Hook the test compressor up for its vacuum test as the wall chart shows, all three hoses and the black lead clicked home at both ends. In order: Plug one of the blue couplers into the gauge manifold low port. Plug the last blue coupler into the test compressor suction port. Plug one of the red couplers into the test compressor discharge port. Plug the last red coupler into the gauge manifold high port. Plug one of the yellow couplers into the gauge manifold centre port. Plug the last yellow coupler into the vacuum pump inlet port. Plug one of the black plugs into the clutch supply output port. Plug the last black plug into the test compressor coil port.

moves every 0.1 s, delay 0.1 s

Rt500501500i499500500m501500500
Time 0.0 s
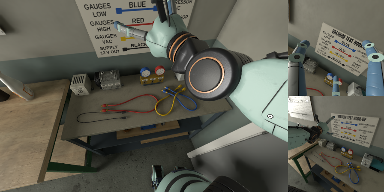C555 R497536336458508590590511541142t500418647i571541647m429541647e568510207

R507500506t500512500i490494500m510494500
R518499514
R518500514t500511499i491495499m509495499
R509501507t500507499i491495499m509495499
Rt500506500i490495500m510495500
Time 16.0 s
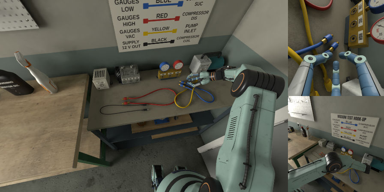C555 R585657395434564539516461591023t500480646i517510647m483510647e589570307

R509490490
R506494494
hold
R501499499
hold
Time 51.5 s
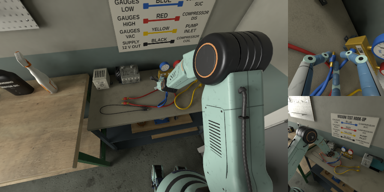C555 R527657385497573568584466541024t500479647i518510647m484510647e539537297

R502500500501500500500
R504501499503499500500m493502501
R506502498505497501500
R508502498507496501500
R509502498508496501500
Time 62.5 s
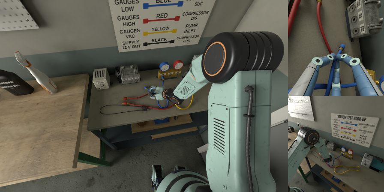C555 R509658368451564559546461580005t500492648i506506647m488508648e544537298

hold
hold
Rm520487488
Rt500510493i490491491m515490491
R500501501499501500500t500498497i502498497m504497496
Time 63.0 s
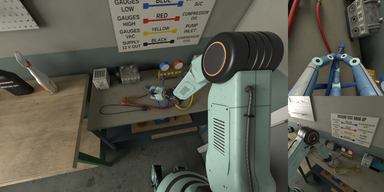C555 R509658368451564559546461580005t500491648i506506647m488508648e544537298

R500501501499502500500t500490498i510503499m496501498
R500501501500502500500t500489499i511505500m495503499
R500501501500502500500t500489500i511506501m494504500
R500501501500502500500t500496500i506503501m495503501
R499501501500502500500i502501501m496502501
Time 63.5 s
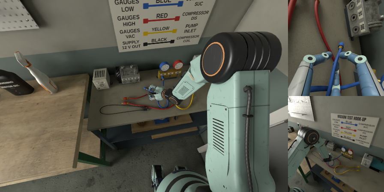C555 R510659368453565560548462579025t500478647i518510646m482510646e543538298

R499501501500502500500
R500501501500502500500t500501500
R500501501500502500500
R499501501500502500500m501500500
R498501503i499500499
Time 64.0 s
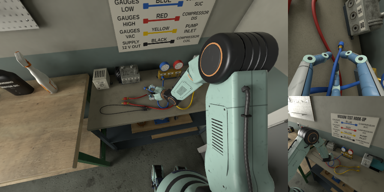C555 R509659369455565562551462577026t500480646i518510647m481511647e542538298

R497501505500501500500m501499500
R494502509m501499500
R492502512m501499500
R491503513
R491503512
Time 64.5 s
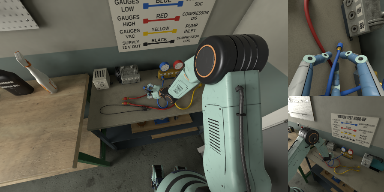C555 R506661374456565562552462576024t500480646i517510646m482510647e540540300

R493502509
R495501507
hold
hold
R500500500
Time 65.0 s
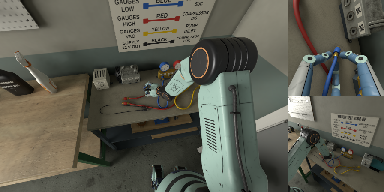C555 R504661377456565562552462576024t500480646i517510646m482510647e539542301

hold
Rt500505500i497498500m505497500
R499500501500498500500
R499501501500497500500i497498500m505497500
R499501501500497500500t500505500i496498500m505497499
